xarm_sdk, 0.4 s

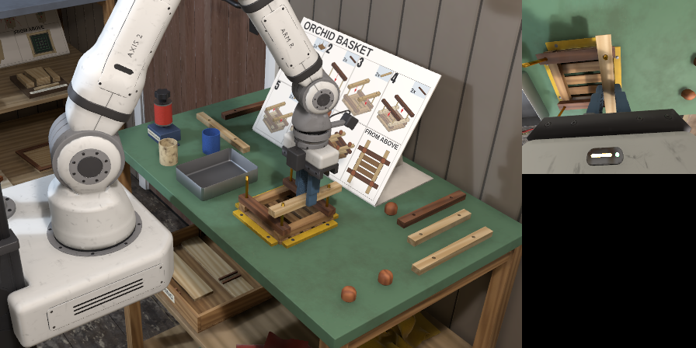R 442 -129 81, -1 0 -100, 0 -100 0, 19. Base. Camera -320 -975 828, 52 68 -53, 81 -59 3
arm.set_servo_cartesian([442.3, -128.6, 81.2, 180.0, 0.3, 0.3])
arm.set_gripper_position(145)
base.move(0.0, 0.0, 0.0)

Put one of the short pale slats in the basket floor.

arm.set_servo_cartesian([442.2, -128.3, 50.4, 180.0, 0.2, 0.2])
arm.set_gripper_position(11)
base.move(0.1, 0.0, 0.0)
